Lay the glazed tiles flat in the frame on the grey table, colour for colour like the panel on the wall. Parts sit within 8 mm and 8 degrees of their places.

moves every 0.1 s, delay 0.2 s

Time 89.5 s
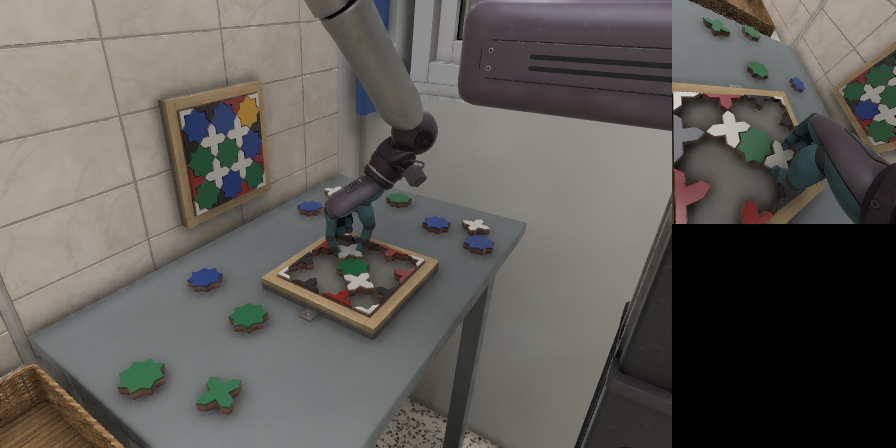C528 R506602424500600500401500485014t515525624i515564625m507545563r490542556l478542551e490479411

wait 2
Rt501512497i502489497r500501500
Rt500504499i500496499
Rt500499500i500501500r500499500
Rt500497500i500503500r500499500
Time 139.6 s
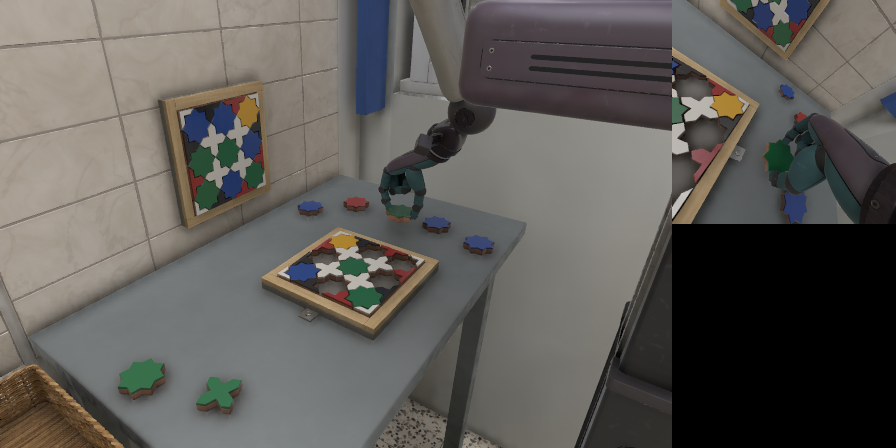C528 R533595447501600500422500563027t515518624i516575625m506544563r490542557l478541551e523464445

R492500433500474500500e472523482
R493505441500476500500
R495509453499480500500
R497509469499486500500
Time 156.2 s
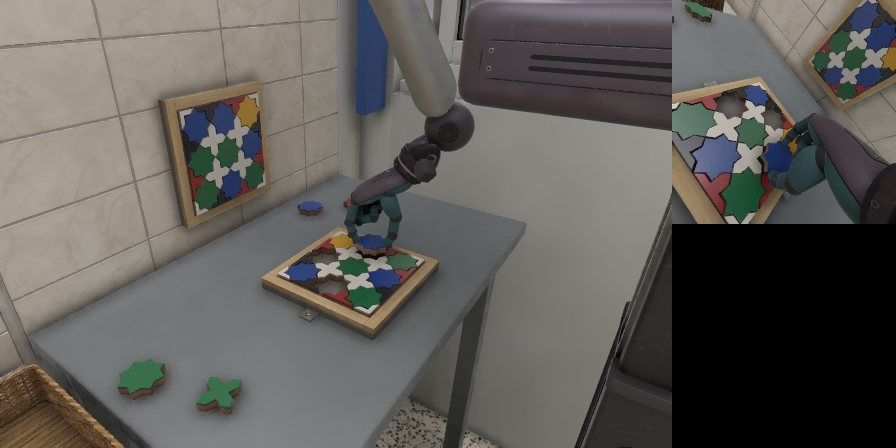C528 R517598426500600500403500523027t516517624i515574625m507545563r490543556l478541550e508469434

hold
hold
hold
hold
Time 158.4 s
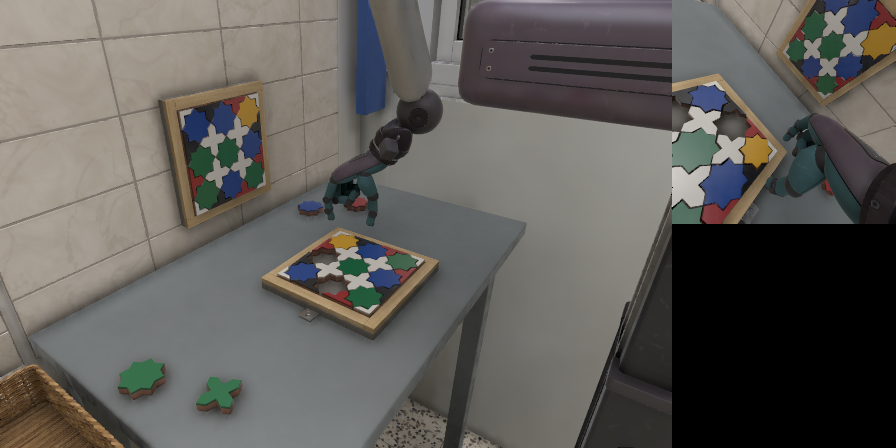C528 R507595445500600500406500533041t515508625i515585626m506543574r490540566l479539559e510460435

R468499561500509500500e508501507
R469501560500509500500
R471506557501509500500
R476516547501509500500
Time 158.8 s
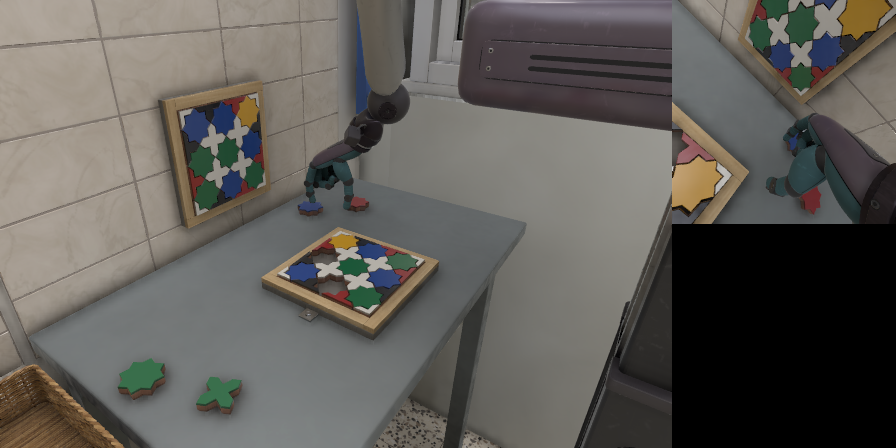C528 R497595463500600500410500543041t515508625i515585626m506543574r490540566l479539559e513459437

R483522534501507500500
R490519520501505500500
hold
hold
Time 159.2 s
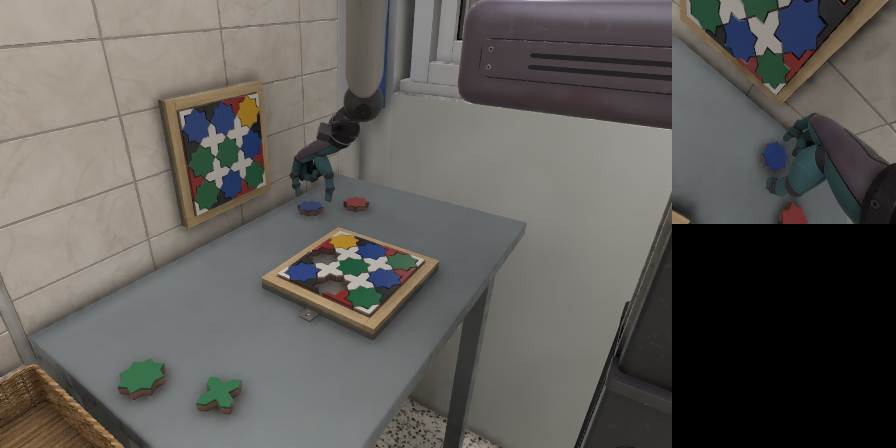C528 R488599479500600500414500551041t515508625i515585626m506543574r490540566l479539559e515464440

hold
hold
R501501499i500499500
R501508499t500503500i500495500
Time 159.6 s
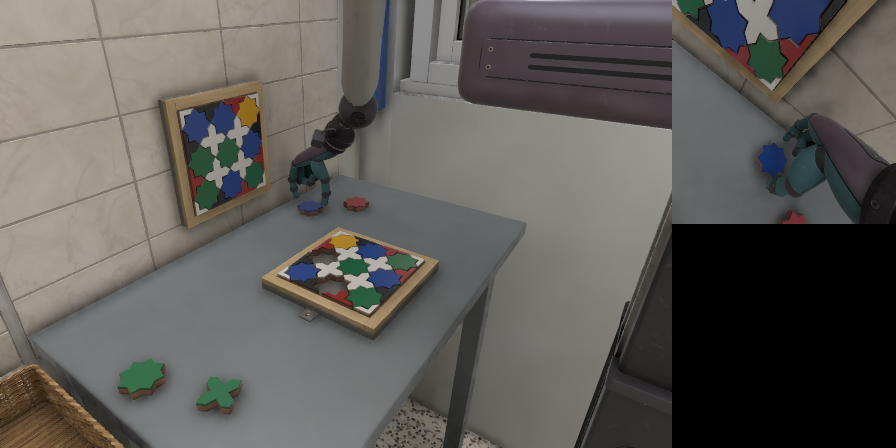C528 R487602482500600500415500553041t515508625i515585626m506543574r490540566l479539559e515468440

R501515498
R501515498t500503500i500496500
R500510499t500503500i500495500
Rt500503500i500495500
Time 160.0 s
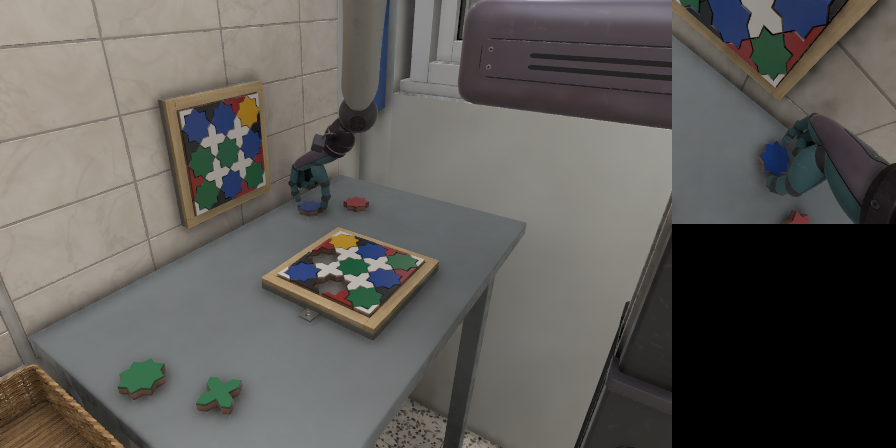C528 R487605481500600500415500553037t515510625i515581626m506543574r490540566l479539559e515470440

Rt500503500i500495500
Rt500504500i500495500
Rt500504500i499495500
Rt500499500i499499500
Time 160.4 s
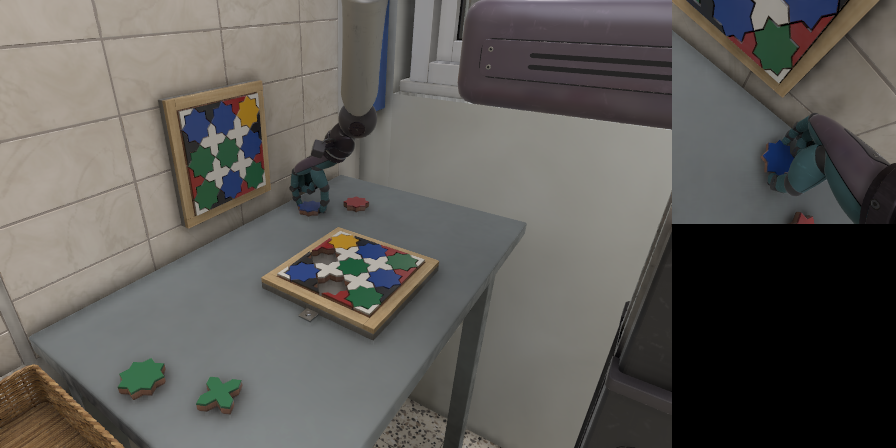C528 R487607481500600500415500553031t515513625i515576626m506543574r490540566l479539559e515472440

R501497499t501505499i501495499m500500499r500500499
R501488499t501511499i502489498m500500497r500500497l500500498
R501477497t501516498i502486497
R502468487500497500500m500500497r500500497l501500497
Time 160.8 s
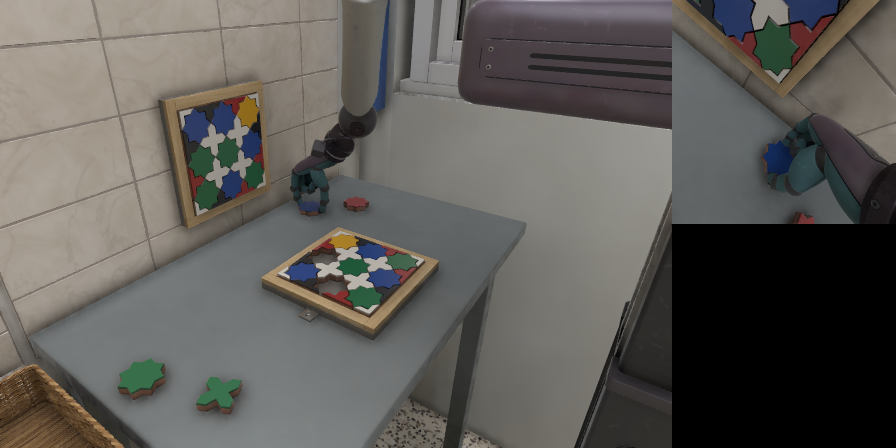C528 R487606481500600500415500553029t515514624i515573625m507543574r490540566l479539559e515472440

R504465473500494500500t500516498i501485497m500500497r500500497l501501497
R506473454500492500500m500500497r500500497
R509484440500490500500m500500497r500500497l500500498
R510493430499490500500t502515498m500500497r500500497l500500498
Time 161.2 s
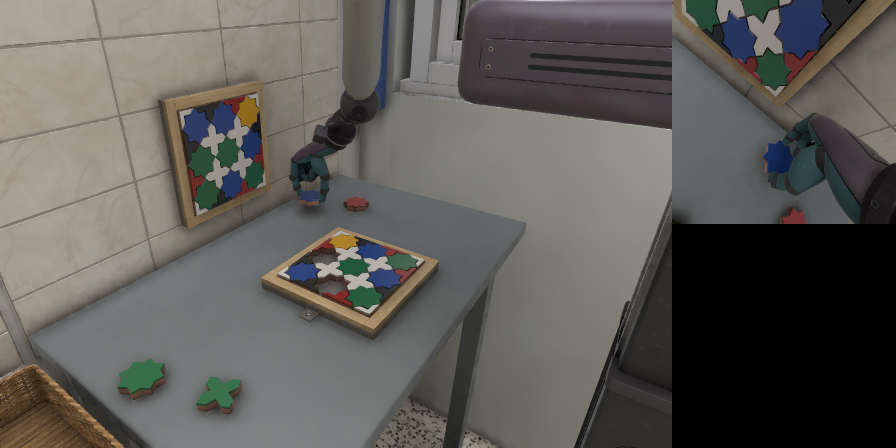C528 R487597477500600501413500550027t515516625i515573625m507543570r490540562l479540556e514464439

R511497427499489500500
R511499426499489500500i502484497m500500497r500501498l500501498e475498475
R511499426500489500500e474503473
R511500426500489500500e474503473
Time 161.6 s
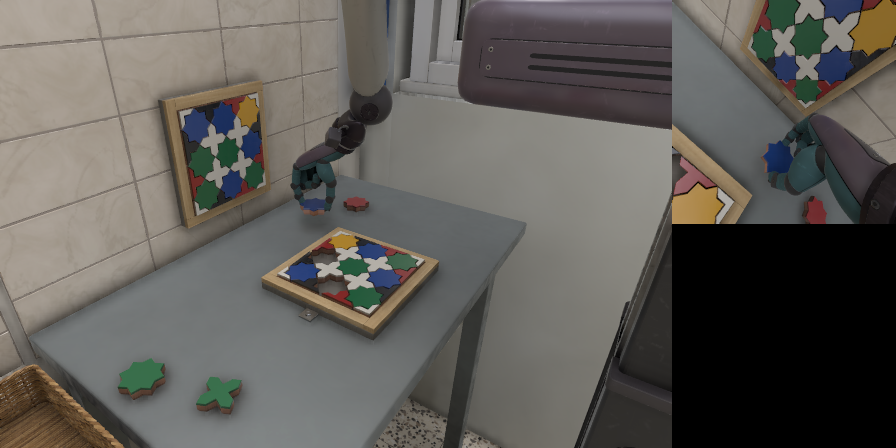C528 R490595456500600500409500540027t515516625i515573625m507543566r490540559l479540553e508458433

R511500427500490500500t500515497m500501498r499501499l500501499
R510505436500491500500
R508509448500492500500
R506509466m500501499r500501499l500501499
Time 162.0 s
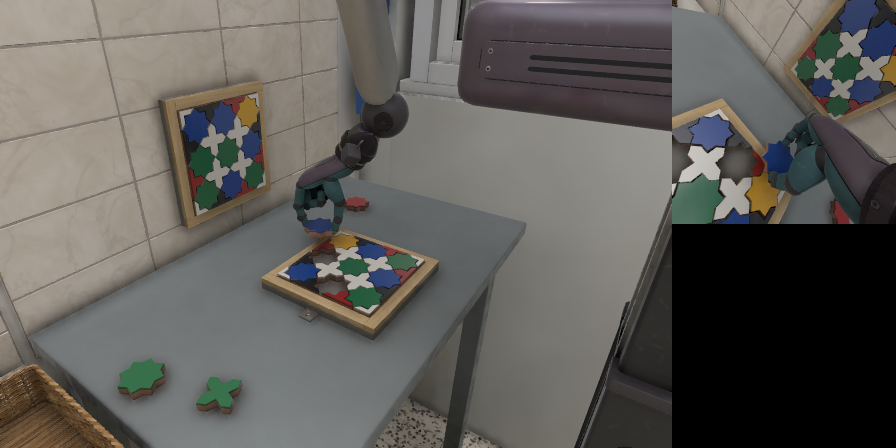C528 R494595433500600500404500530028t515516624i515572626m507544563r490541557l478541552e500459424

hold
Rt501513498i502487497r500501499
Rt501509499i501492498r500501499
R501500499t501507500i501493499m500500501r500501500l501499501
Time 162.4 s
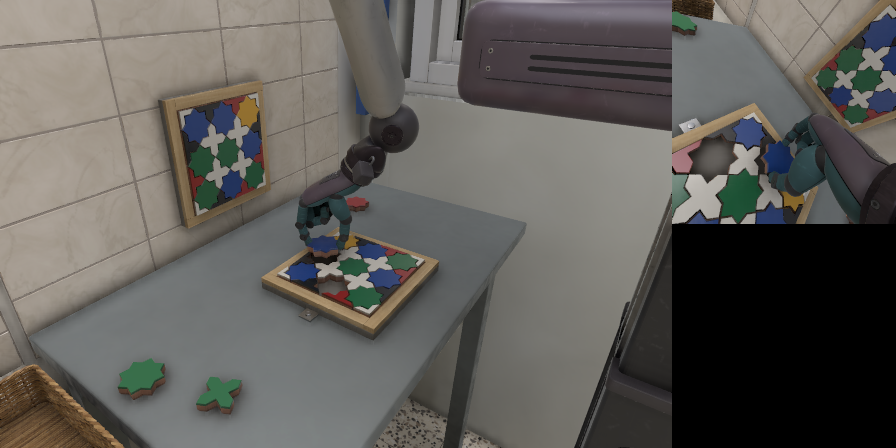C528 R496597423500600501403500524028t514516624i515572626m507545562r490542556l478542551e496463420

Rt500508500m500499502r500500501
Rt501510499i501491499
Rt501512498i501489498m500500501
R501500500t501514498i501486497m500501499r500501499l500500499
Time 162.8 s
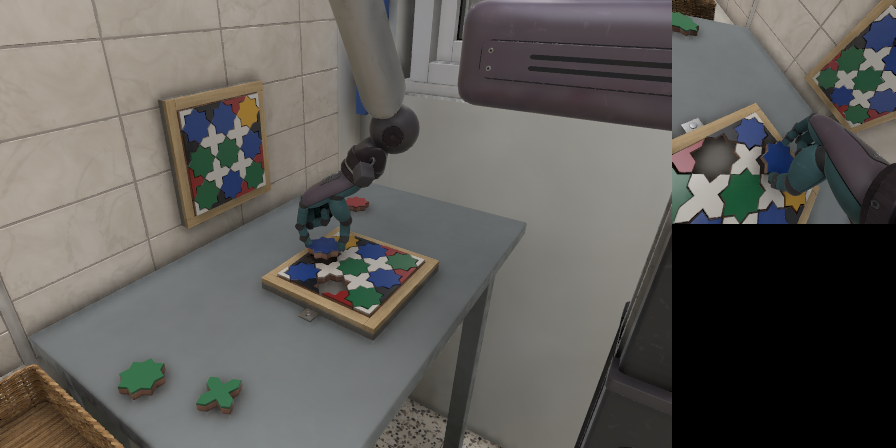C528 R496598422500600500403500524029t515515625i515573626m507545563r490543556l478541551e496463420

R501502500t501511498i501488497
R500505500t500513498i501486497
R500508500t500512499i501488498
R500508500t501514498i502488497l500501500
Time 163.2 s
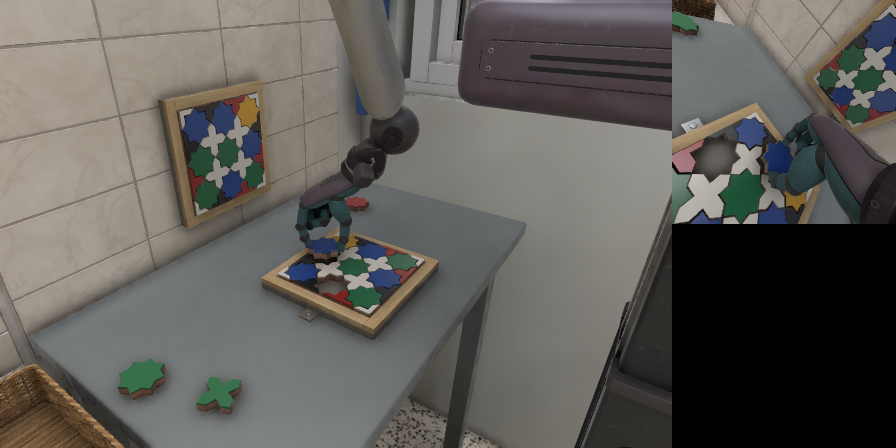C528 R496598422500600500403500524028t515515624i515572625m507545563r490543556l478541551e496463420

Rt501515498i502486497
Rt501516498i502485497
hold
hold
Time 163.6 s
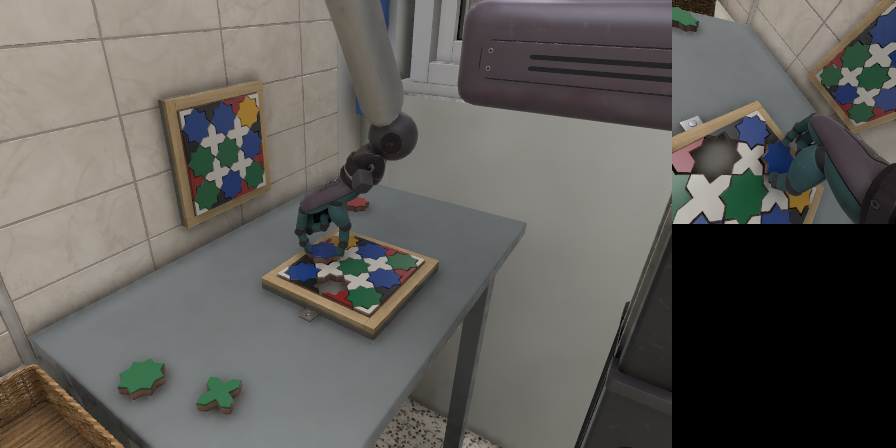C528 R495600422500600500403500524028t514516624i515572625m507545563r490543556l478542551e496466420

hold
Rt501508499i501492499
Rt500499500i500499500
Rt500498500i500502500
Rt500496500i500504500
Rt500491500i500512500m500499503r500499502l500499501
